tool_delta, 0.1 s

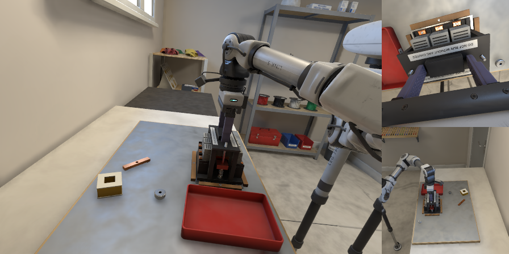R 117 215 516, 0 100 -1, 3 1 100, 77. Base. Camera 364, 4 38 93, 99 -10 0

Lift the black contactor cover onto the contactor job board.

R500500500500500500474
